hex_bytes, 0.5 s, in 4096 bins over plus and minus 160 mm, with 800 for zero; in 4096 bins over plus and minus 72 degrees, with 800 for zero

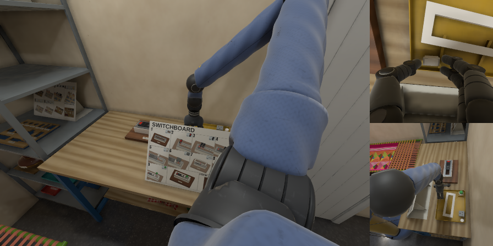R 48 595 652, -1 100 0, 98 1 -19, 46, tips 0 -35 177, 15 33 178, -15 33 178. Head -58 36. Camera 649, 0 59 81, 100 0 0

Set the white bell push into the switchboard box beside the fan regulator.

7F47FE8537FF7FE7F1A81800800800800800800800800800800800
